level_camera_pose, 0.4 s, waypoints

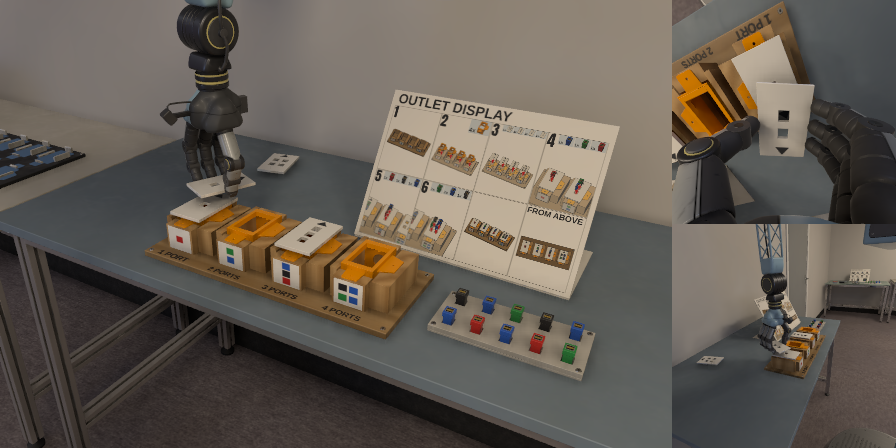R -219 459 1090, 0 100 0, -57 0 82, 65, tips 0 -45 176, 30 43 178, 0 43 178, -30 43 178. Camera 577, 1 46 89, 100 -1 0
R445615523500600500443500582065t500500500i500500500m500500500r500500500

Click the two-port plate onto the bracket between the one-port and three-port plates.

R462615501501600499417501555050t500514498i500492499m500492499r500492499
